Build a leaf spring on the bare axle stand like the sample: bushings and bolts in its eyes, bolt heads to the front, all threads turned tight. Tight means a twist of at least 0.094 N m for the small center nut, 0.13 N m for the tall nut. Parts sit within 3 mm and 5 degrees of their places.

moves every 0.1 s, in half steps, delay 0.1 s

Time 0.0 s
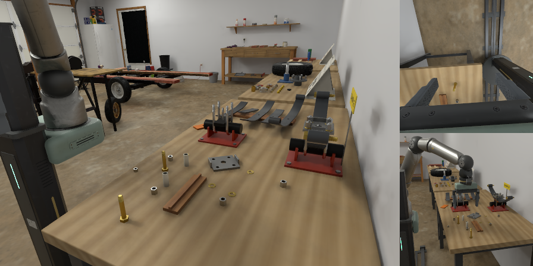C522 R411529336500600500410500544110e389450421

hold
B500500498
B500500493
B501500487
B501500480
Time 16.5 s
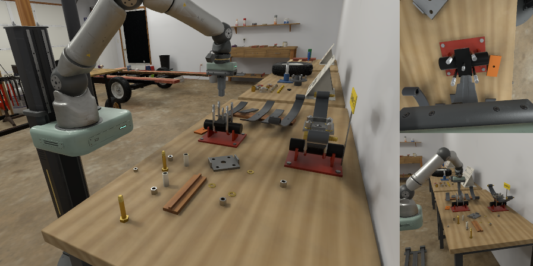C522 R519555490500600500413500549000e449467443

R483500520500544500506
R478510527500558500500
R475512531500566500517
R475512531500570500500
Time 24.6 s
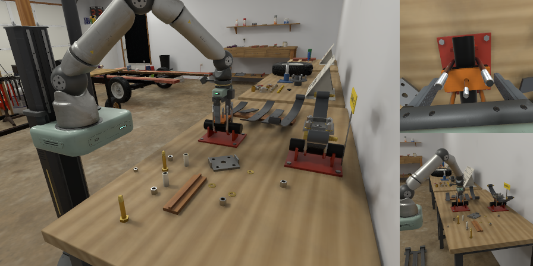C522 R521579488500600500544500590104e453468456

R496392489498480502494
R492396483497464504500
R487416476497448504491
R486448470495438505500
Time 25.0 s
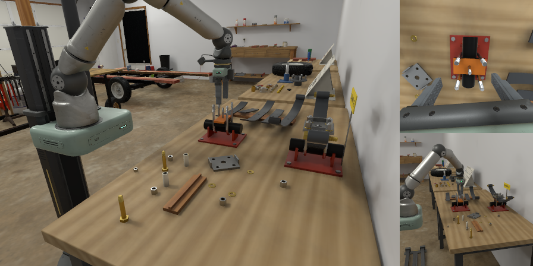C522 R519558486499600498529502596095e445461454

R484474469495432507491
R487496468497430508500
R485506465497430508491e497506467
R483506467497428510500
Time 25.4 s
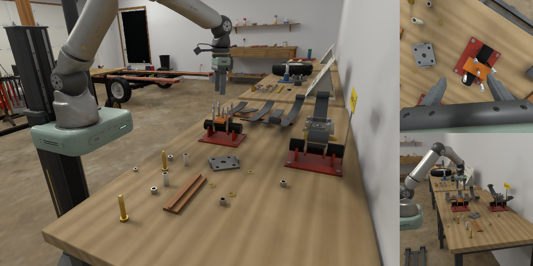C522 R516551478496600494473505596067e441459447

R485506467497430510494
R486508470499438510500
R488510474499448510500
R492518485499466506500
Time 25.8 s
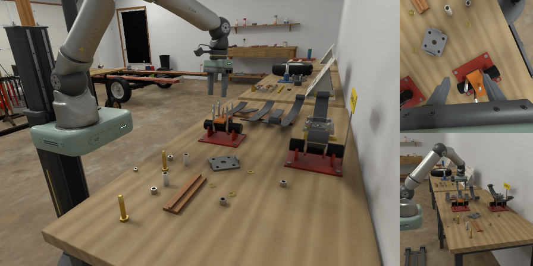C522 R512552471493599489430503571062e441460441

R495524493500482502500
R498518498
R500508498500498500500
hold
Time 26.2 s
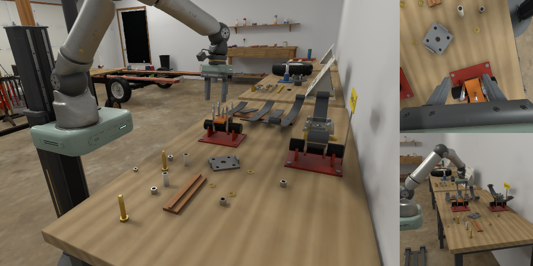C522 R512556470493599488421502562062e442461440

hold
hold
B500504500
B500512500
B501522500
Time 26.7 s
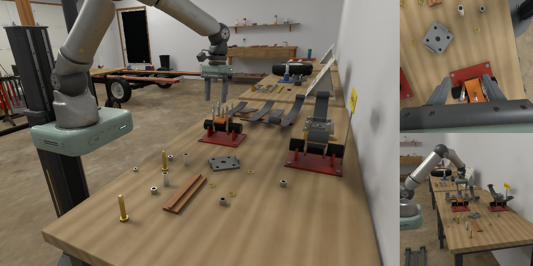C522 R512556471493599488421502562062e443461442

B501530500
B500538501
B500545501
B501551500
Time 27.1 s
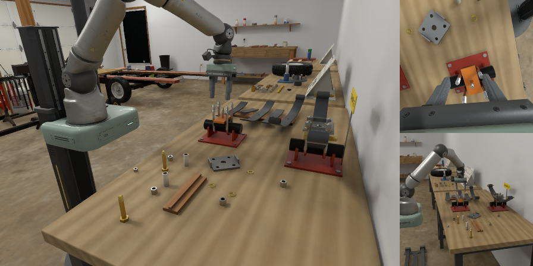C522 R518556484493599488421502561062e450461457

B501556500
B501561501
B501565501
B501567500
